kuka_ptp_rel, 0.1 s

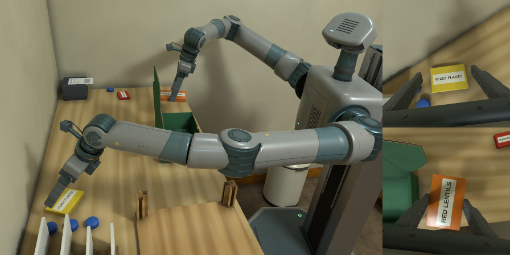R joints 115 49 -102 111 -89 84 -115, 627 -271 124, 29 -3 -96, -7 -100 1, 79. L joints 94 21 -92 36 93 -61 -1, 950 275 65, 51 -14 -85, -27 -96 0, 116. Torso joints 521. Base. Camera 662 1001 711, -8 -86 -51, -100 6 7

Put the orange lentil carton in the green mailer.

R: PTP_REL {A1 -0.22, A2 -2.59, A3 0.38, A4 0.35, A5 -0.02, A6 -0.54, A7 1.38}
R: GRIP(75.1)
L: PTP_REL {A1 -0.03, A2 0.02, A3 -0.01, A4 0.06, A5 -0.02, A6 0.04, A7 0.04}
